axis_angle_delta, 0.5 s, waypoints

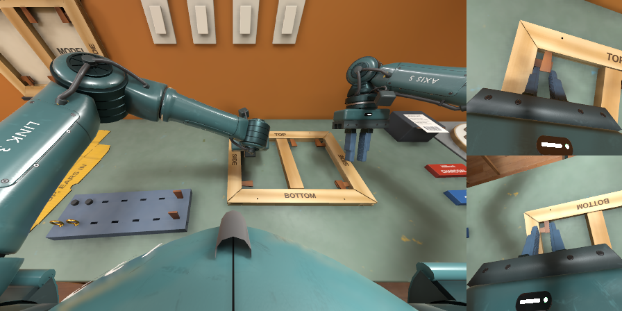R 389 -326 911, -62 -1 -78, -1 100 0, 21. L 523 -49 816, 61 1 -79, 2 -100 0, 20. Base. Head 0 47. Camera 109 0 1216, 68 0 -73, 0 -100 0

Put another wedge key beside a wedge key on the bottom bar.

right position: -0.1 0.0 0.1; rotation: -0.17 0.07 -0.98 0.9
left position: 0.4 0.0 0.0; rotation: 0.27 0.49 -0.83 0.4; gripper: 1.8
base: 0.0 0.0 0.0
